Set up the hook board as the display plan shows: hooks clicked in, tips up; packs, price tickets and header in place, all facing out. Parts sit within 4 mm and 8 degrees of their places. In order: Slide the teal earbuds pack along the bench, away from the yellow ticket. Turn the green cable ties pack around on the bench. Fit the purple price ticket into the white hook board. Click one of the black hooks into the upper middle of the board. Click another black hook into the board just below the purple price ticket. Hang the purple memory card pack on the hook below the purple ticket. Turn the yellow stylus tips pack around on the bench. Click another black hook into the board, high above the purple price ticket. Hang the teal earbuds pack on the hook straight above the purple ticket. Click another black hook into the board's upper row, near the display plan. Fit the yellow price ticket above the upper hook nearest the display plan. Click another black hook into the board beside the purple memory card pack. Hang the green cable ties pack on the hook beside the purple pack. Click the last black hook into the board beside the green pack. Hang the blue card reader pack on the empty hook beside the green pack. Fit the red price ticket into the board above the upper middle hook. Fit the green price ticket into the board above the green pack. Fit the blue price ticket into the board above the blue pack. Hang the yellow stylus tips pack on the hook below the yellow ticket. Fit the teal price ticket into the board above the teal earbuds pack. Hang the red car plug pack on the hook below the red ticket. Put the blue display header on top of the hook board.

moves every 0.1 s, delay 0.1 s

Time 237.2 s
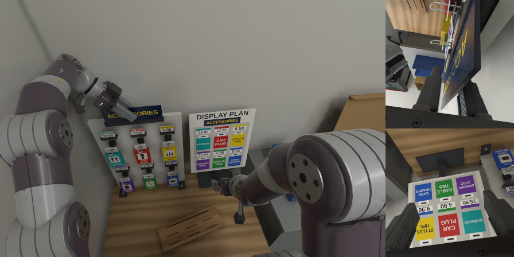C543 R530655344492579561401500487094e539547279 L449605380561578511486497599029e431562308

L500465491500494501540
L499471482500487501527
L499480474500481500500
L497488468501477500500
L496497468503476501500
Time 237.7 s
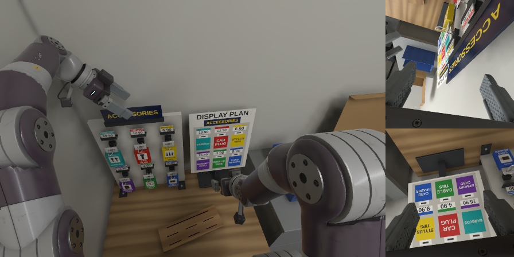C543 R530655344492579561401500487094e539547279 L448591372557579524465497594094e434552296

L495513472507477500500
L493529476511478499500
L491543479515479498500
L490552480516479499500
L490557479512478499500
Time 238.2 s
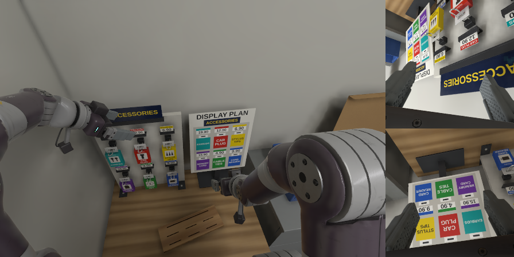C543 R530655344492579561401500487094e539547279 L444604360543568559431483570094e441539268

L490558477506477499500
L491559476499477498500e500506503
L492559475493477498500e499507511
L494559474488477497500e499509517
L495559473485477496500
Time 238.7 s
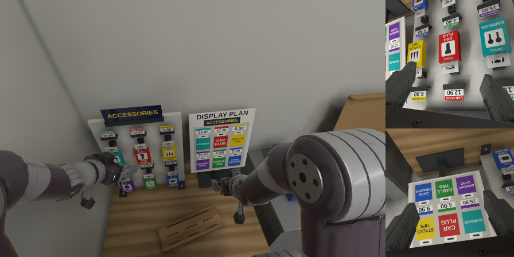C543 R530655344492579561401500487094e539546279 L439635348517566573408484536094e443541265

L495557473484478495500
L496554473484478495500e499516530
L496553474485478496500
L496550475486480496500
L497538480489484497500
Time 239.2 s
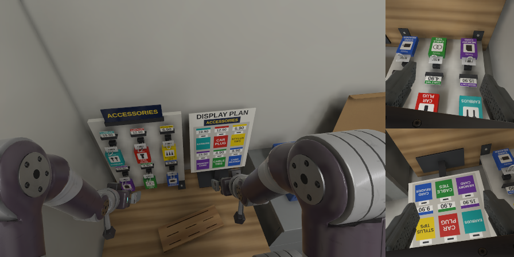C543 R530654344492579561401500487094e539546279 L437664335498583555400498500094e442550279

L498525487493489498500
L499512493496494499500
hold
hold
hold
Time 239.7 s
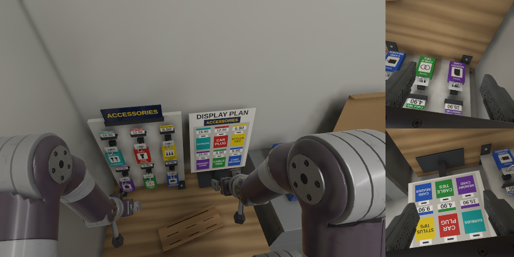C543 R530654344492579561401500487094e539546279 L436674330494588546401500486094e442556288

hold
hold
hold
hold
hold
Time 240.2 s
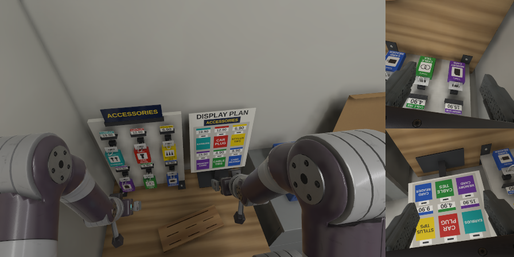C543 R530654344492579561401500487094e539546279 L436674330494588546401500486094e442556288

hold
hold
hold
hold
hold
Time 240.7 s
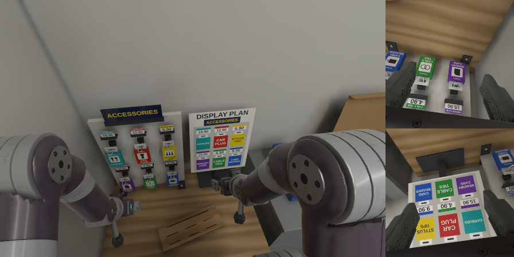C543 R530654344492579561401500487094e539546279 L436674330494588546401500486094e442556288

done
